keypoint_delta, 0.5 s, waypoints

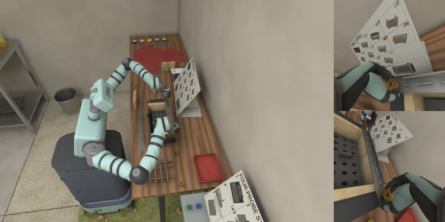R 40 1031 805, 0 100 -1, 74 1 68, 26, tips 12 21 104, 21 59 105, 5 60 105. L -4 1031 1141, 0 100 -2, -73 -1 -68, 29, tips 13 -18 104, 20 -60 105, 5 -60 106. Base. Camera 2026, 0 72 70, 100 0 0

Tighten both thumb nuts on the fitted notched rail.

R502500498526500507473499498t501511498i498494499m500494499 L501498498523501498474500510t500496500i499502500m500504499 B500500500
